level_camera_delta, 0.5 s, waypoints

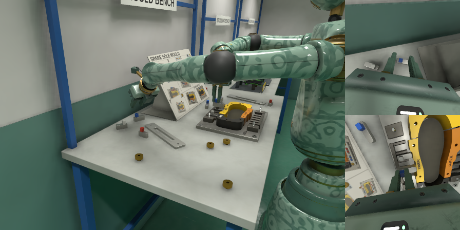R 210 320 1019, 0 100 0, 89 0 -45, 12. L -146 327 947, -41 75 53, 79 0 61, 33. Base. Camera 409, 1 37 93, 100 -3 0

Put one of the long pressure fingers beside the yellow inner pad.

R502514500499500500488 L501510501 B500500500
